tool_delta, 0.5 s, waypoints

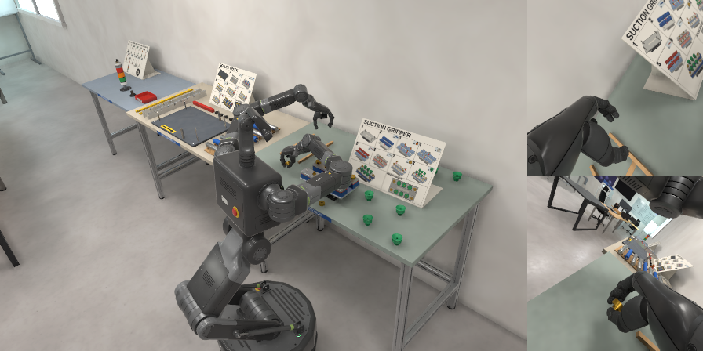R -2 1158 1813, -18 98 13, -77 -22 60, 5, tips 15 37 123, 23 56 124, 6 57 124, -10 43 56, -22 42 51. L 201 1022 1948, 0 100 0, -98 0 -21, 53, tips 15 -13 124, 23 -81 125, 7 -81 125, -10 -40 66, -21 -39 59. Base. Camera 2066, -6 55 83, 99 11 0

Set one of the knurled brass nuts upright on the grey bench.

R497498539501497503495t500501500i500499500m500498499r500500500l501500500 L500499500500500500499t500499500i500500500m500500500r500500500l500500500 B500500500
